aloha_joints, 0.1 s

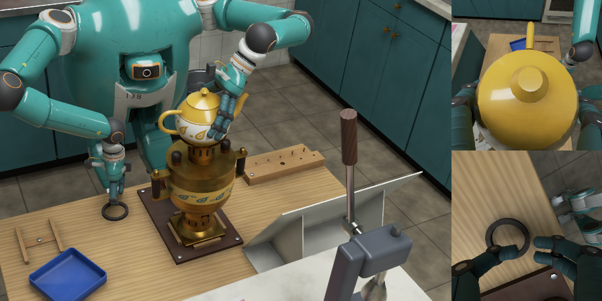R joints 98 61 -109 127 67 -58 -61, 344 -173 28, 1 0 -100, -90 43 -1, 19, tips 0 -20 129, 12 17 130, -12 16 130. L joints 108 52 -60 85 -64 75 -122, 532 -4 382, 0 -59 -81, -100 1 -1, 126, tips 0 74 144, 12 -69 147, -12 -71 147. Torso joints 439. Base. Camera 1564 -532 1163, -69 40 -60, 45 89 7
[1.885, 0.908, -1.054, 1.475, -1.121, 1.311, -2.138, 1.00, 0.000, 0.074, 0.144, 0.012, -0.069, 0.147, -0.012, -0.071, 0.147, 1.712, 1.063, -1.895, 2.219, 1.175, -1.019, -1.065, 0.15, 0.000, -0.020, 0.129, 0.012, 0.017, 0.130, -0.012, 0.016, 0.130, 0.439, 0.000, 0.000, 0.000]

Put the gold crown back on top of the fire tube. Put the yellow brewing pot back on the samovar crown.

[1.886, 0.908, -1.053, 1.474, -1.120, 1.313, -2.138, 1.00, 0.000, 0.076, 0.145, 0.012, -0.072, 0.147, -0.012, -0.074, 0.147, 1.663, 1.031, -1.907, 2.179, 1.120, -0.999, -1.052, 0.16, 0.000, -0.020, 0.129, 0.012, 0.018, 0.131, -0.012, 0.018, 0.130, 0.439, 0.000, 0.000, 0.000]
